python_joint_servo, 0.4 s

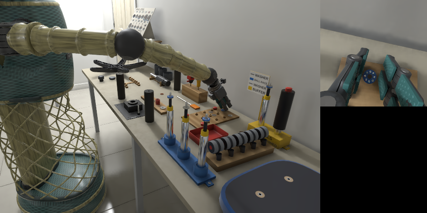R joints 91 11 58 58 92 31 27, 1055 30 43, 51 25 -82, 45 -89 0, 30. Torso joints 601. Base. Camera 754 -1142 561, -6 91 -42, 100 6 0
arm.servo_j([1.591, 0.198, 1.016, 1.007, 1.613, 0.550, 0.464])
arm.gripper.move(0.030)
torso.move(0.601)
base.move(0.000, 0.000, 0.000)

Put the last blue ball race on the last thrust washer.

arm.servo_j([1.584, 0.196, 1.015, 1.000, 1.612, 0.545, 0.462])
